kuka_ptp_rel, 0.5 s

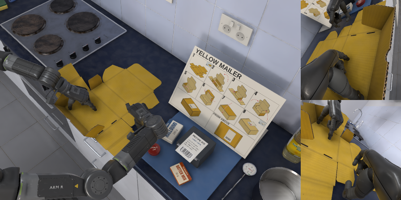R joints 58 35 -39 49 108 -76 -79, 591 -241 27, 11 36 -93, 25 89 38, 28, tips 16 17 106, 16 77 108, 6 44 74, -10 40 66, -22 39 60. L joints 75 25 -87 96 60 -53 26, 480 -27 13, 1 0 -100, -63 77 -1, 71, tips 15 12 123, 15 -104 124, 6 -44 74, -10 -40 66, -21 -39 59. Torso joints 342. Base. Camera 99 -774 1108, 46 40 -80, 67 -75 1

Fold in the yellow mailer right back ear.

R: PTP_REL {A1 -1.00, A2 -2.11, A3 -0.12, A4 -1.27, A5 -0.89, A6 1.68, A7 -1.16}
R: GRIP(28.1)
L: PTP_REL {A1 -2.41, A2 2.08, A3 -0.37, A4 6.76, A5 -15.84, A6 0.94, A7 7.45}
L: GRIP(52.4)
